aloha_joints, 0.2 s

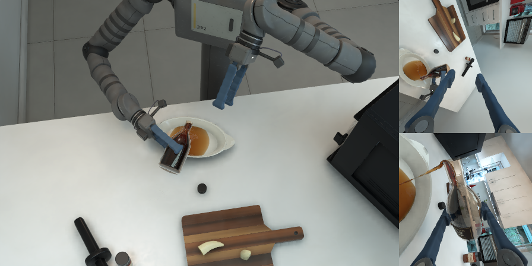R joints 31 37 -42 111 -95 29 -132, 557 4 126, 43 90 -5, 12 0 99, 75. L joints 117 41 -67 114 -134 119 107, 510 131 442, 69 -16 -71, 68 -22 70, 55. Camera 1163 239 1506, -45 -12 -89, -29 96 2
[2.045, 0.723, -1.177, 1.998, -2.343, 2.078, 1.867, 0.44, 0.539, 0.653, -0.735, 1.937, -1.656, 0.505, -2.301, 0.61]

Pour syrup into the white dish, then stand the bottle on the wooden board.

[2.044, 0.723, -1.176, 1.999, -2.342, 2.078, 1.868, 0.44, 0.546, 0.659, -0.742, 1.940, -1.676, 0.514, -2.233, 0.50]
